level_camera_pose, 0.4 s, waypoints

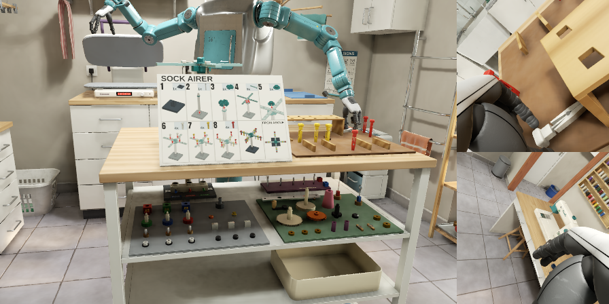R -658 -104 1927, 0 100 0, -59 0 -81, 96, tips 15 -12 123, 21 106 124, 4 106 125. L 549 301 1508, 4 100 3, -37 -2 93, 18, tips 16 -23 124, 15 -70 125, 6 -43 74. Base. Camera 1208, 1 27 96, 100 -2 0
R336474732500600500441500419096t500500500i500500500m500500500 L637575627504600503463498593018t500500500i500500500m500500500 B500500500

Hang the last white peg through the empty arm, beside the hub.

L637575627504600503462498593010t500493500i500505500
